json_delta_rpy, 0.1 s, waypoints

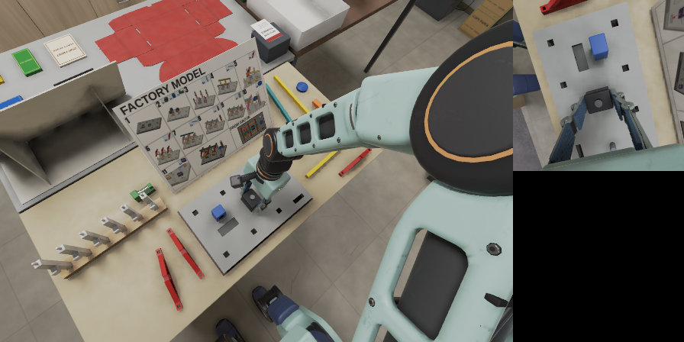R 372 -231 58, 1 17 -99, 100 0 1, 52. Base. Camera 251 -55 741, 24 -32 -92, -63 -77 10

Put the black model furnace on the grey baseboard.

{"arm": {"position": {"x": -0.6, "y": -0.2, "z": -3.5}, "rotation": {"roll": 0.0, "pitch": 0.0, "yaw": -0.5}, "grip": 0.48}, "base": {"forward": 0.2, "left": -0.6, "turn_left": 0.0}}
